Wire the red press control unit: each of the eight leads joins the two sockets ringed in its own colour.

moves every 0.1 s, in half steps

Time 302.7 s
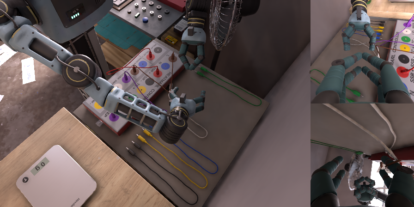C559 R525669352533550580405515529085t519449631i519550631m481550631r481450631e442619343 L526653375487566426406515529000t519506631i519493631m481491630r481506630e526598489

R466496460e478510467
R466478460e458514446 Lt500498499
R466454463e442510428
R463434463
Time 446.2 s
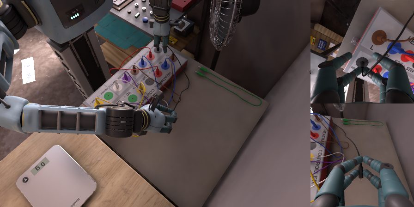C559 R505654323556573539569485430000t519495631i519507631m481509631r481484631e398600309 L501669419500600498482498402044t519530631i519470631m481492626r481509627e524610493

hold
Lm500504498r500493496
Ri500495497 Lm500489500r500510499
Rt500503498 Lm500485503r500515503
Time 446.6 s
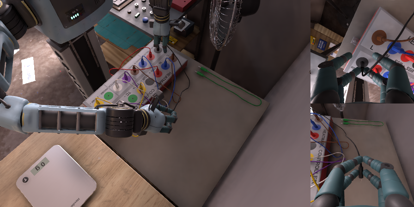C559 R505654323556573539569485430000t519495631i519508631m481509631r481484631e398600309 L501669419500600498482498402044t519530631i519470631m481488626r481513626e524610493

Ri500495498 Lm500481505r500518504
Rt500502499i500495498 Lm500480504r500520504
Lm500479502r500521502
Lm500479501r500521501
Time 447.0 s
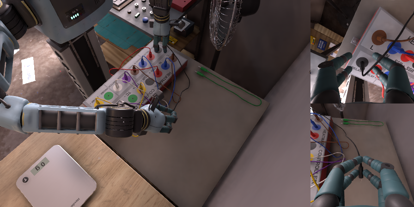C559 R505654323556573539569485430000t519495630i519508631m481509631r481484631e398600309 L501669419500600498482498402044t519530631i519470631m481464631r481536631e524610493

Ri500496498 Lm500484500r500516500
Lm500490500
Lr500504500
hold
Rt500502499
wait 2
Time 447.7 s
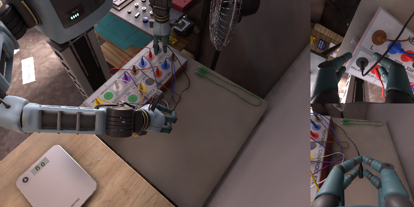C559 R505654323556573539569485430000t519495630i519508631m481509631r481484631e398600309 L501669419500600498482498402044t519530631i519470631m481452631r481549631e524610493

L499472502t500518500i500483500m500501500r500499500
L499440502t500520500i500480500m500498500r500502500
L499398502
L500374497499498502500t500507499e508458486
